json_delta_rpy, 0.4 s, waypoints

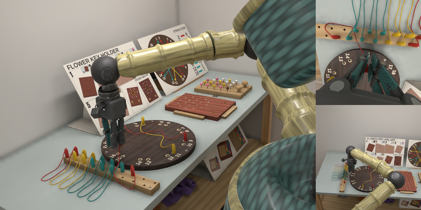R 704 -266 88, -1 -1 -100, 98 -18 -1, 11. Camera -7 452 618, 55 -74 -39, -82 -57 -6

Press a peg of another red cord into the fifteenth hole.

{"arm": {"position": {"x": 0.4, "y": -0.1, "z": -30.7}, "rotation": {"roll": 0.0, "pitch": 0.0, "yaw": -0.1}, "grip": 0.00}}
